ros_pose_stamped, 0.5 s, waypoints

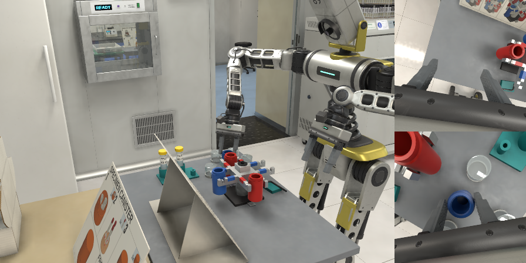R 421 -200 89, 27 23 -93, 65 -76 0, 50. L 363 262 232, 42 2 -91, 6 -100 1, 80. Base. Camera 1055 1025 722, -35 -86 -36, -92 39 -3
right_pose: {position: {x: 0.4207, y: -0.2003, z: 0.0890}, orientation: {x: -0.922, y: -0.343, z: -0.172, w: 0.063}}
right_gripper: {position: 0.0497}
left_pose: {position: {x: 0.3633, y: 0.2623, z: 0.2323}, orientation: {x: -0.976, y: -0.029, z: -0.215, w: 0.003}}
left_gripper: {position: 0.0803}
base: {forward: 0.0000, left: 0.0000, turn_left: 0.000}

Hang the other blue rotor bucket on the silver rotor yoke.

right_pose: {position: {x: 0.3448, y: -0.1316, z: 0.2092}, orientation: {x: -0.967, y: -0.176, z: -0.180, w: 0.031}}
right_gripper: {position: 0.0395}
left_pose: {position: {x: 0.3636, y: 0.2625, z: 0.2323}, orientation: {x: -0.976, y: -0.029, z: -0.215, w: 0.004}}
